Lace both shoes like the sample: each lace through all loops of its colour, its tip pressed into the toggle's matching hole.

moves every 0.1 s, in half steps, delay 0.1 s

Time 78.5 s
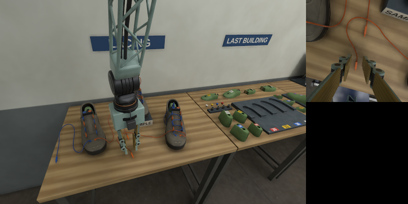C535 R478635353501600500590500544034e506449301

R499510502502498501490
R498520504
R498522504500498500500
R499516502
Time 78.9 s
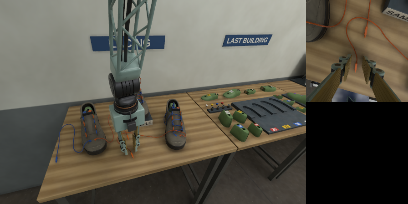C535 R477638354500600500589500545029e506450302

R500508500500500500476
R500504500
hold
hold
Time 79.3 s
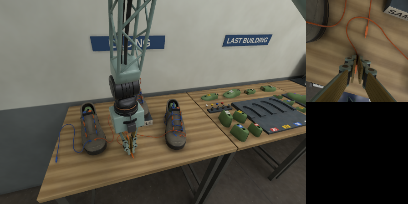C535 R477639354500600500589500545005e505452303

hold
R500498500
R502478501502496501500
R507452503504490502500
R524432509506470505500
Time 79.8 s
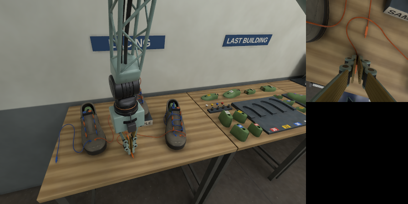C535 R477638354500600501589500546005e506451302

R541428517510452507500
R544440519510450507500
R539454516510456507500
R533464515508460506500
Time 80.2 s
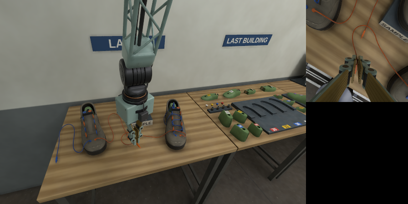C535 R485622357493599508570499572005e519438294

R535464514507462508500
R534466516507464508500
R534470516506464507500
R536470513505464509500
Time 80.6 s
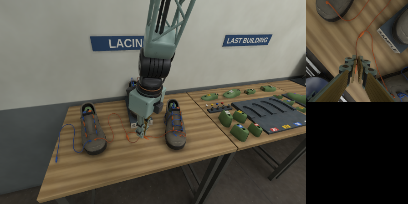C535 R492616360486598510550498587005e526434292

R541472517505462509500
R544472519504462511500
R544472519504462511500
R551472520503458512500
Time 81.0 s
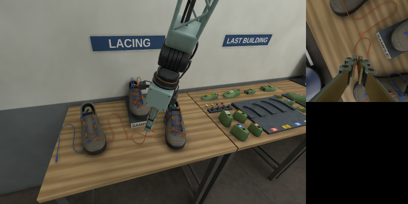C535 R501609364476597508521497598005e540430292

R561468525502452514500
R570468531501448516500
R572480530499450515500
R569498528498456513500
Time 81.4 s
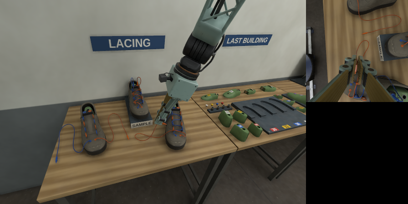C535 R514602370464593499486495599005e554433297

R560520526498468510500
R553536523497480505500
R542538518499486502500
R534530512500490500500
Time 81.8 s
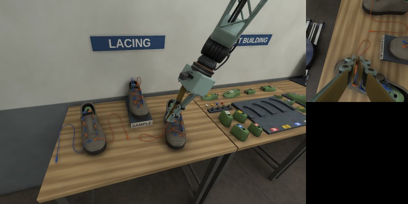C535 R525605375459591490467496594005e561439306

R519516507
hold
R500500500503500499500
hold
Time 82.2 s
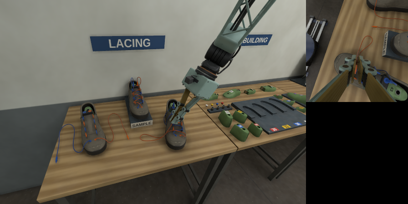C535 R530609376459590488463496593005e564443310

hold
R508508502
R517516506
R521520508501498498500
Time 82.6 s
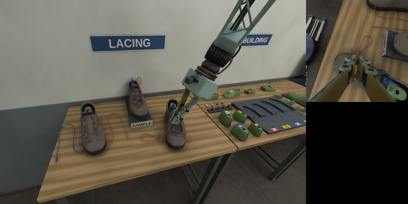C535 R530610376459591489463495593005e564443310

R520516509
R520514509503500495500
R520512509503500493500
R511510505508500484500
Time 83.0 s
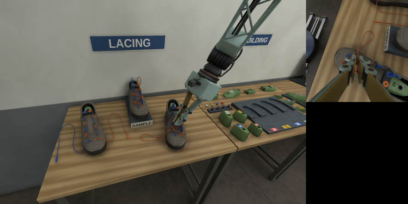C535 R535613378460591489462495592005e567446312

R504508502511500472500
R496506498514500465500
R496506498514500467500
R498502499508500479500
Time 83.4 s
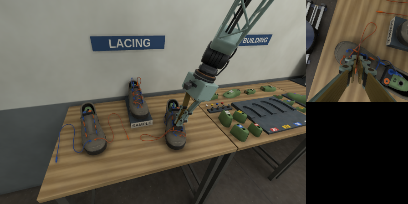C535 R537616379475597495461495592005e560442309

R499500502504500491510
R500500500501500498505
hold
hold
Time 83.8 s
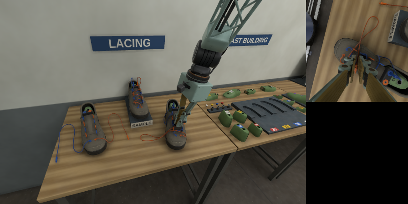C535 R536616379484599499461494592015e555440306

hold
hold
hold
hold
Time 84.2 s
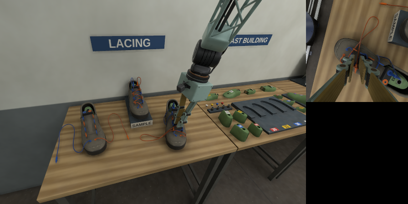C535 R536616379484599499461494592014e555440306

R500496500500502500500
R498480499502510496500
R498462499505520494513
R506458501506526492500
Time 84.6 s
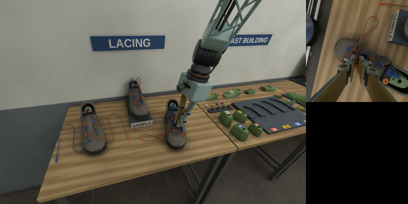C535 R536614379485599500463494593011e555439305

R522466506507528490500
R538482509506530487500
R547494509506530487500
R540512508505524489500
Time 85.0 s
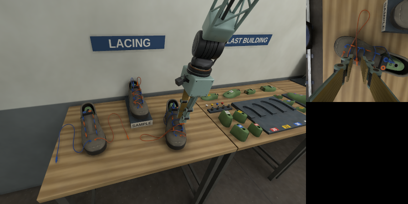C535 R540607380492599507483491598024e554433298

R527526508504514491500
R510534502501506494500
R502536501
R497534501
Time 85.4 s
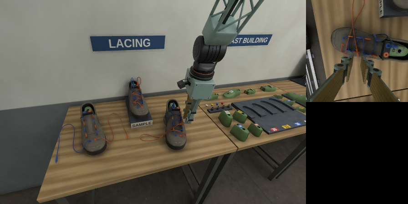C535 R546612381498599510494490599024e554435300

R498526499
R498516499
hold
hold
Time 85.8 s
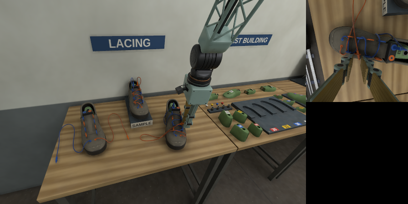C535 R546617381499599510494490599024e553438303

hold
R500500500500500500476
hold
hold
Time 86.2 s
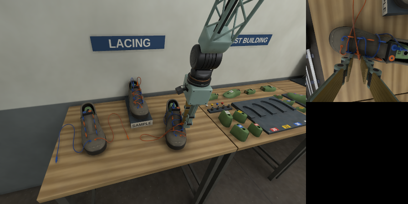C535 R546617381499599510494490599012e553438303

hold
hold
hold
R504500502
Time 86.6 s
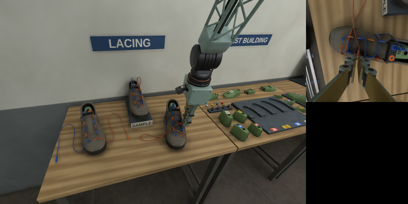C535 R546617381499599510494490599005e553438303

R521500501
R541498502
R554490503500502500500
R554478508500506500500
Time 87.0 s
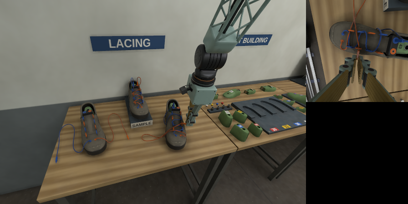C535 R552617382499599510494490599005e556438303

R549456514498514499500
R543430522498522499500
R541400530496530498500
R542376538495536497500
